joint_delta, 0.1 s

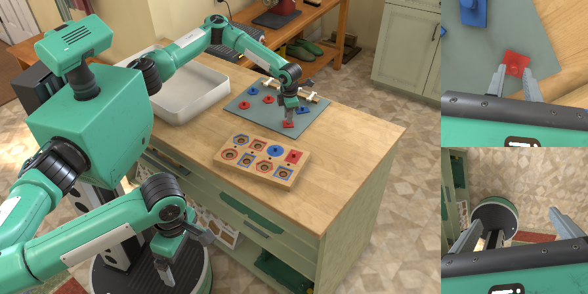R joints 125 60 -106 107 -70 99 -134, 523 -335 1133, 0 0 -100, 0 -100 0, 110. L joints 96 76 -110 98 -90 76 -127, 530 519 867, 0 0 -100, 52 -85 0, 28. Torso joints 601. Base. Camera 850 -691 1882, -35 65 -68, 92 39 -10

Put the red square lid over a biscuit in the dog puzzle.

L487497497497495485501500 B500500500
